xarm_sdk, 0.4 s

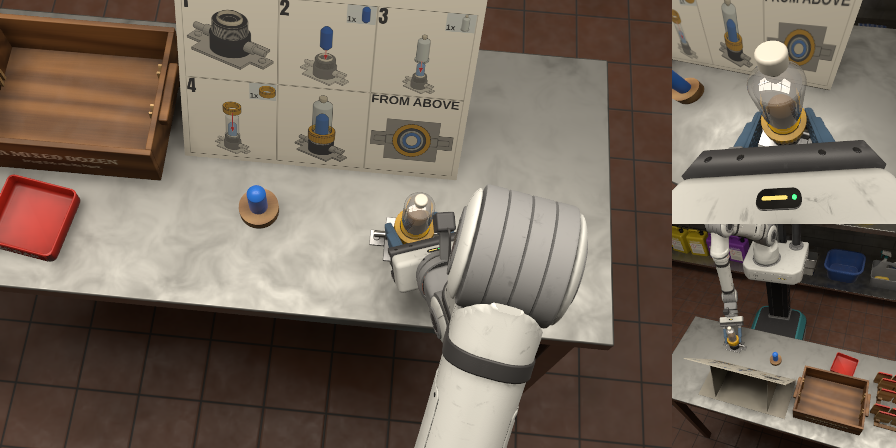R 594 -50 53, 75 21 -62, 27 -96 0, 58. Camera 139 58 1192, 37 0 -93, 2 -100 0
arm.set_servo_cartesian([594.2, -49.6, 53.1, 179.9, -51.6, 15.6])
arm.set_gripper_position(452)

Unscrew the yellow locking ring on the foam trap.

arm.set_servo_cartesian([593.7, -48.5, 55.0, 179.9, -52.0, 50.3])
arm.set_gripper_position(410)
